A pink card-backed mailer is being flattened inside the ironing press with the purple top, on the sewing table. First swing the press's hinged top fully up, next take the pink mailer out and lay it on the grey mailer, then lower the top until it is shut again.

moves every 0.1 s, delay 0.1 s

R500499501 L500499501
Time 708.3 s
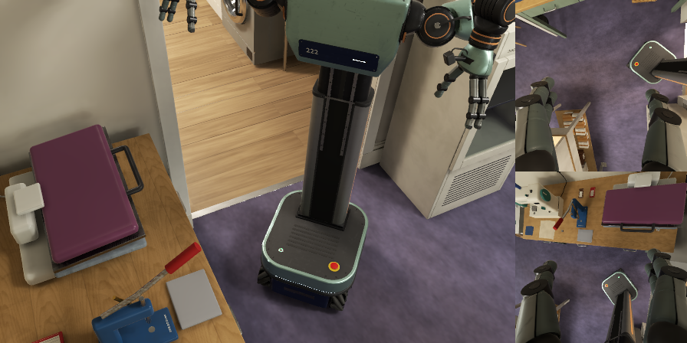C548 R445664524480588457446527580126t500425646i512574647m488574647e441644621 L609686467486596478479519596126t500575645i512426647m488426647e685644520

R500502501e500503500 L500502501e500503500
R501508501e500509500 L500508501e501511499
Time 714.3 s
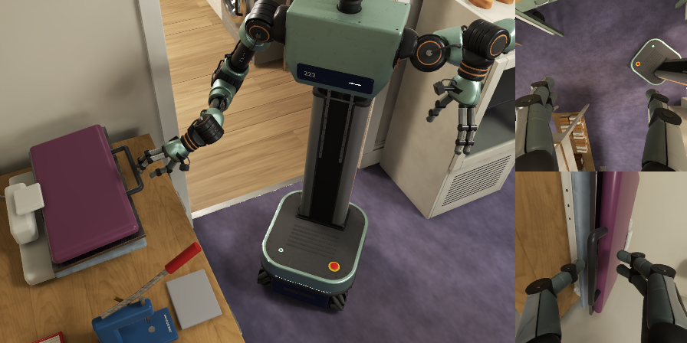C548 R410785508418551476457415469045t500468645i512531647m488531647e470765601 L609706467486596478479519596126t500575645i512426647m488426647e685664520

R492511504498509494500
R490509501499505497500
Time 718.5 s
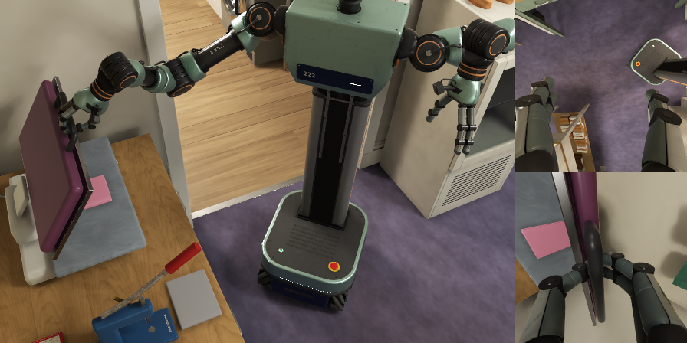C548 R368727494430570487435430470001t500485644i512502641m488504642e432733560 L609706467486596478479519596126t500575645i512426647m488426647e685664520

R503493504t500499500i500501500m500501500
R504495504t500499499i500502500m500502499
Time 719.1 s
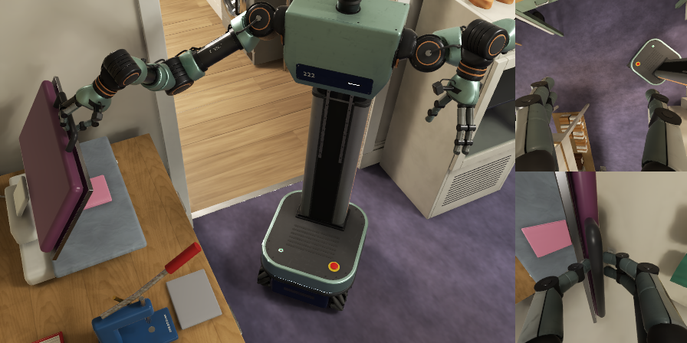C548 R370724495429570487436429471016t500478645i512510644m488511644e431733562 L608706467486597478479519596126t500575645i512426647m488426647e685664520

R527491507491504503500t500471499i500536502m500533502
R529504509485509503500t500473500i500533502m500531501
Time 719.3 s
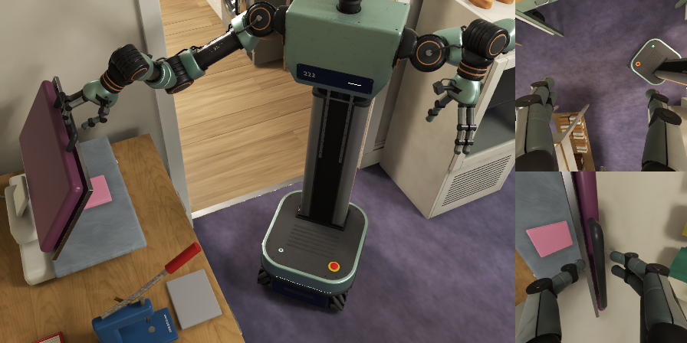C548 R375721496428567486437427475045t500464645i512526645m488527646e431733563 L609706467486596478479519596126t500575645i512426647m488426647e685664520

R530516512481513502500t500477500i500529500m500527500
R528526514480515500500t500476500i500525500m500523500
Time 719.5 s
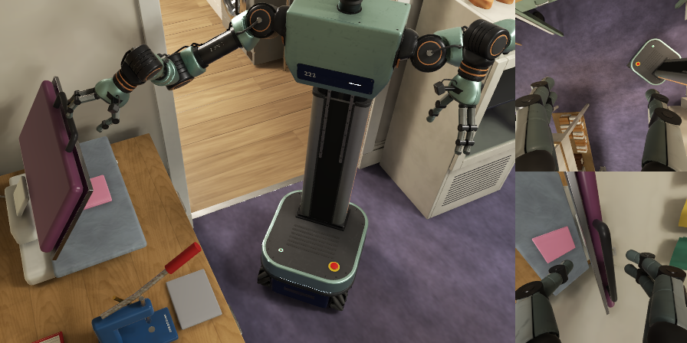C548 R381723498425564483437423489083t500446645i512548647m488547647e431734568 L609706467486596478479519596126t500575645i512426647m488426647e685664519

R523530514480515498500t500484501i500521500m500522500
R515535512479516497500t500489500
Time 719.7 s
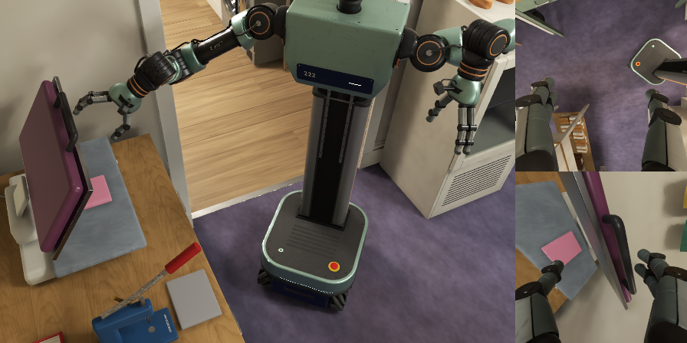C548 R387729501423561483437423507114t500432645i512564647m488562647e431735576 L609706467486596478479519596126t500575645i512426647m488426647e685664520

R507539510479516496500t500496500i500507500m500509500
R499545508479515494500t500498500i500502500m500503500
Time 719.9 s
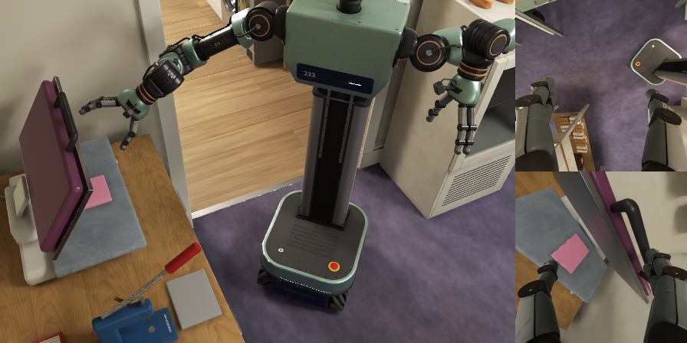C548 R389736503422560483438426526126t500426646i512573647m488572647e431735584 L609706467486596478479519596126t500575645i512426647m488426647e685664520

R493546507480514493500
R488548507479514492500
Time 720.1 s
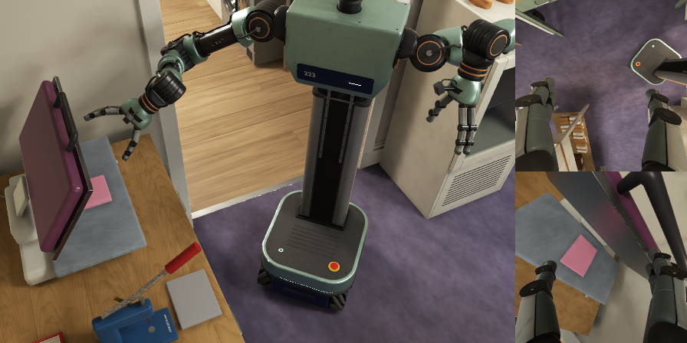C548 R389746504422560482439434543126t500425646i512574647m488574647e432734590 L609706467486596478479519596126t500575645i512426647m488426647e685664520

R485549507478513491500
R483550508478512491500
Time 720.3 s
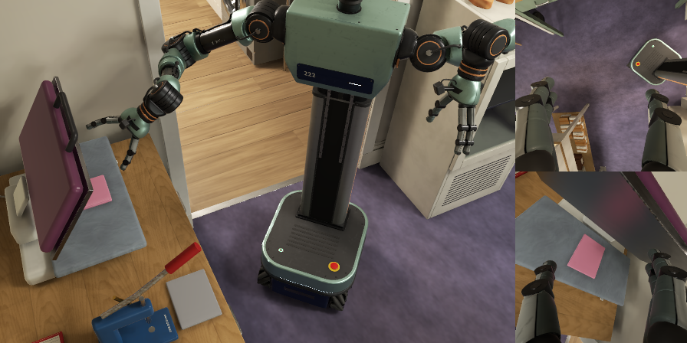C548 R386757506424562481441445558126t500425646i512574647m488574647e432733594 L609706467486596478479519596126t500575645i512426647m488426647e685664520

R482550509478512491500
R480550509478512491500
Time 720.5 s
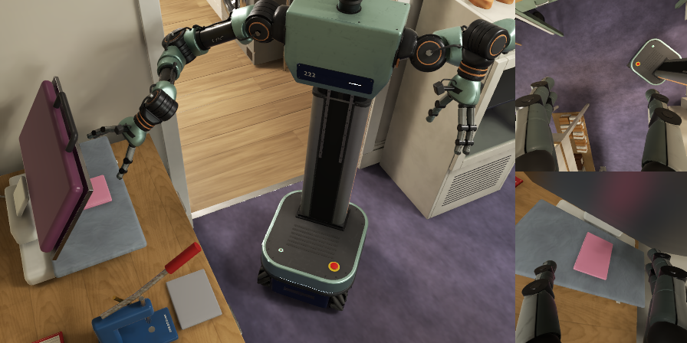C548 R382768507426563478443459571126t500425646i512574647m488574647e432731599 L609706467486596478479519596126t500575645i512426647m488426647e685664520

R478549509479511491500
R478545507482508492500
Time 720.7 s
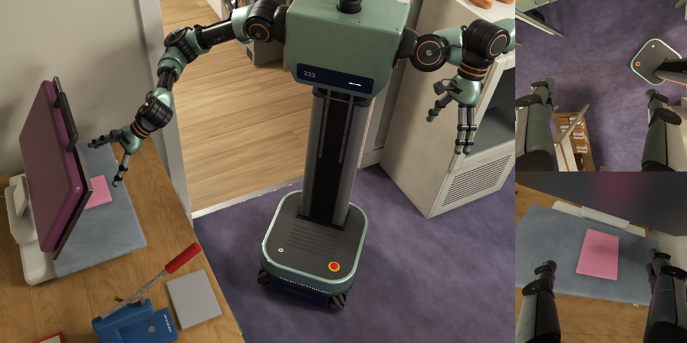C548 R377778509428564474448474582126t500425646i512574647m488574647e434732601 L609706467486596478479519596126t500575645i512426647m488426647e685664520

R478537504486506494500
R482526500492503497500
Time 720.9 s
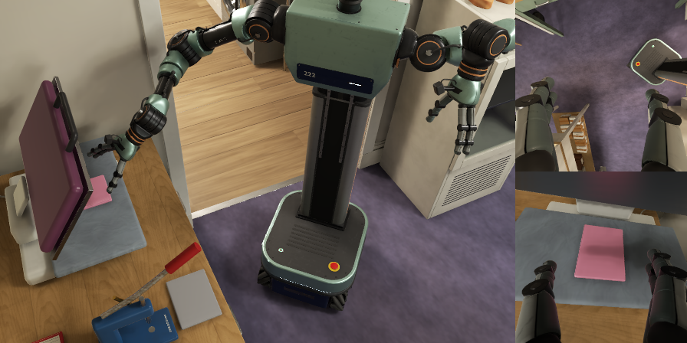C548 R373788510430564470452488587126t500425646i512574647m488574647e436735603 L609706467486596478479519596126t500575645i512426647m488426647e685664520

R486516497497501499500
R493507497
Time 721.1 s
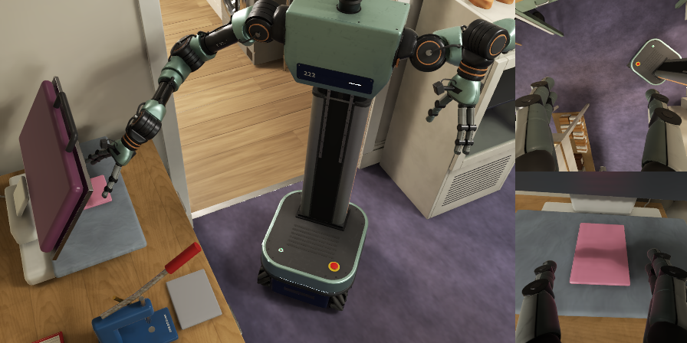C548 R369793510430564469453493588126t500425646i512574647m488574647e438740601 L609706467486596478479519596126t500575645i512426647m488426647e685664520

R498501499
hold
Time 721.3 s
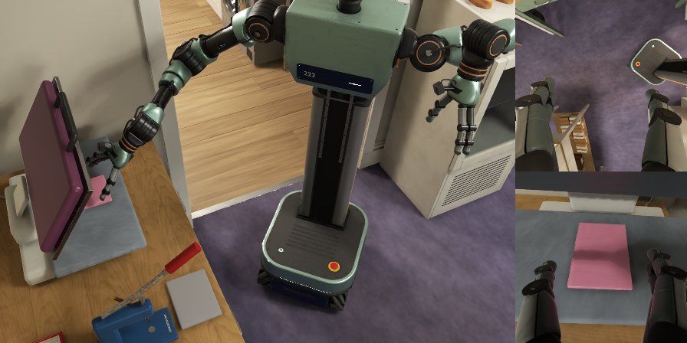C548 R367795509430564469453493588126t500425646i512574647m488574647e440742599 L609706467486596478479519596126t500575645i512426647m488426647e685664520

hold
hold
hold
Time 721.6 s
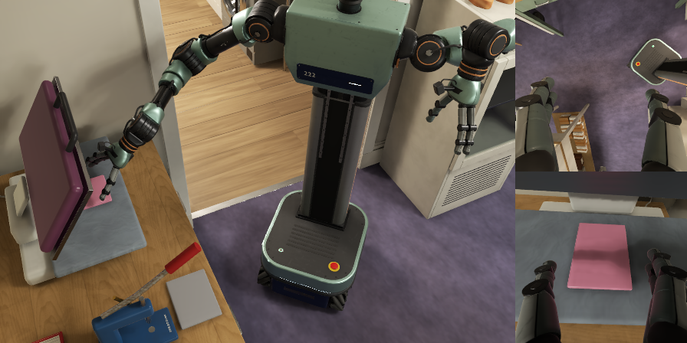C548 R367794509430564469453492588126t500425646i512574647m488574647e440742599 L609706467486596478479519596126t500575645i512426647m488426647e685664520

R489503496500501500500
R479508492
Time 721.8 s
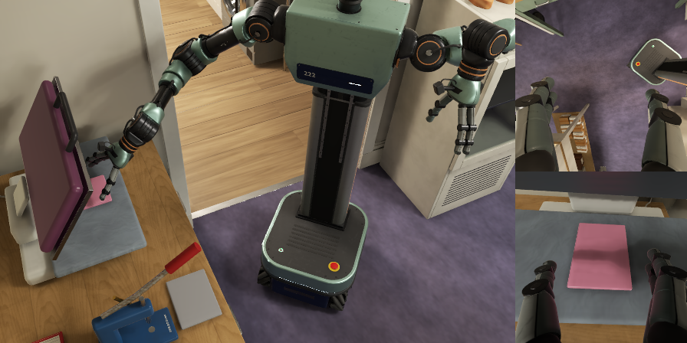C548 R367794509430564469453492588126t500425646i512574647m488574647e440742599 L609706467486596478479519596126t500575645i512426647m488426647e685664520

R477515491499501500500
R481520492
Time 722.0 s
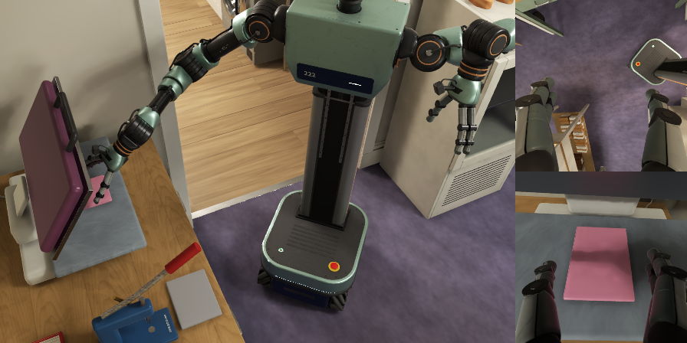C548 R362797507430565469454493589126t500425646i512574647m488574647e441746595 L609706467486596478479519596126t500575645i512426647m488426647e685664520

R490520496500501500500
R497515499
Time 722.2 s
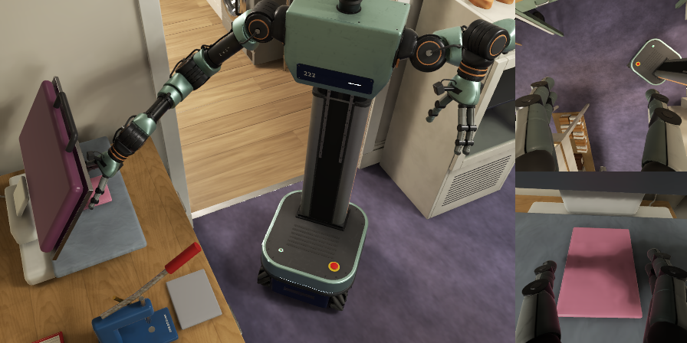C548 R358802505430565469455493589126t500425646i512574647m488574647e443749589 L609706467486596478479519596126t500575645i512426647m488426647e685664520

R500508501
hold
